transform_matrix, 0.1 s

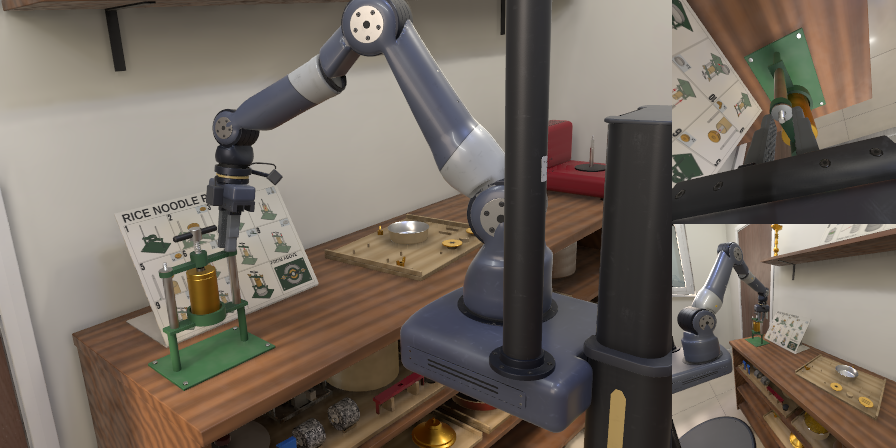R 533 241 220, 4 20 -98, -99 13 -1, 22. Base. Camera -471 857 597, 71 -64 -29, -68 -73 -7
matrix: -0.127 -0.991 0.039 0.533 -0.970 0.132 0.204 0.241 -0.207 -0.012 -0.978 0.220; gripper: 0.022
base: 0.000 0.000 0.000

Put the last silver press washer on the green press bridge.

matrix: -0.127 -0.991 0.039 0.532 -0.970 0.132 0.204 0.241 -0.207 -0.012 -0.978 0.220; gripper: 0.013
